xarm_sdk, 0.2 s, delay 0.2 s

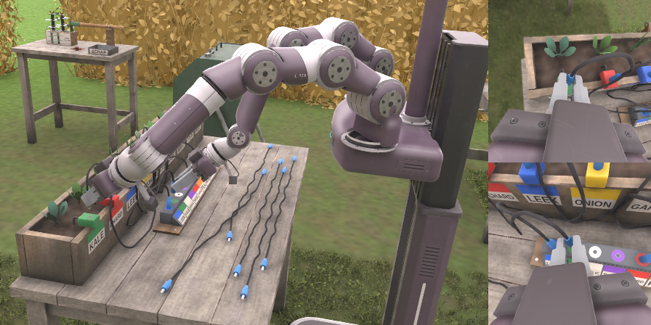R 557 127 97, 71 23 -66, 31 -95 1, 13. L 659 421 187, 71 -23 -66, -30 -96 2, 12. Base. Camera 151 1338 716, 16 -91 -39, -98 -20 5
right.set_servo_cartesian([556.7, 127.4, 97.2, 179.6, -48.6, 18.7])
right.set_gripper_position(113)
left.set_servo_cartesian([658.7, 421.3, 186.8, 178.4, -48.5, -16.0])
left.set_gripper_position(112)
base.move(0.0, 0.0, 0.0)

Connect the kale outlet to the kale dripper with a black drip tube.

right.set_servo_cartesian([555.9, 127.5, 93.2, 179.6, -48.7, 18.5])
right.set_gripper_position(59)
left.set_servo_cartesian([658.8, 420.6, 182.9, 178.6, -48.4, -16.2])
left.set_gripper_position(55)
base.move(-0.1, -0.2, 0.0)
